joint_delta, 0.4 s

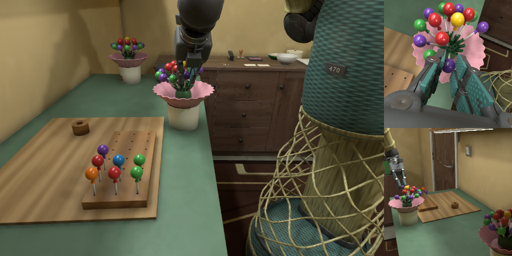R joints 147 0 22 115 -44 -74 -17, 590 -186 204, -23 -63 -74, -93 38 -3, 20. Torso joints 615. Camera 917 392 380, -46 -76 -46, -86 51 2

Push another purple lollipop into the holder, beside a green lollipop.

R498502494508494510503492
